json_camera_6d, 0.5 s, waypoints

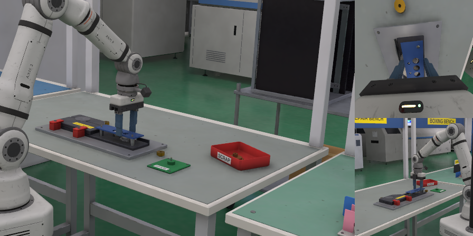R -166 41 1910, -6 96 26, -63 16 -76, 52. Camera 592, 5 -97 -25
{"arm": {"position": [-0.166, 0.041, 1.910], "rotation": [0.777, 0.207, -0.594, -0.626, 0.163, -0.762], "gripper": 0.052}}

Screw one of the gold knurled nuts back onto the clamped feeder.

{"arm": {"position": [-0.166, 0.041, 1.909], "rotation": [0.777, 0.208, -0.594, -0.627, 0.164, -0.762], "gripper": 0.067}}
